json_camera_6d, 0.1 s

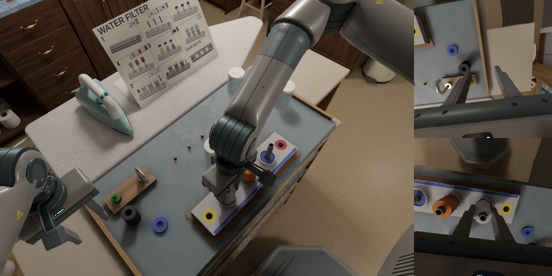R 54 143 678, 3 55 83, -71 60 -37, 40. L -255 191 557, 3 55 83, -71 60 -37, 58. Base. Camera 738, -3 -55 -83
{"right": {"position": [0.054, 0.143, 0.678], "rotation": [0.699, 0.584, -0.412, -0.714, 0.596, -0.367], "gripper": 0.040}, "left": {"position": [-0.255, 0.191, 0.557], "rotation": [0.703, 0.580, -0.412, -0.711, 0.599, -0.369], "gripper": 0.058}, "base": [0.000, 0.000, 0.000]}

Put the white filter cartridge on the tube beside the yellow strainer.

{"right": {"position": [0.054, 0.144, 0.678], "rotation": [0.699, 0.585, -0.412, -0.714, 0.595, -0.368], "gripper": 0.052}, "left": {"position": [-0.255, 0.191, 0.557], "rotation": [0.703, 0.580, -0.413, -0.711, 0.598, -0.370], "gripper": 0.058}, "base": [0.000, 0.000, 0.000]}
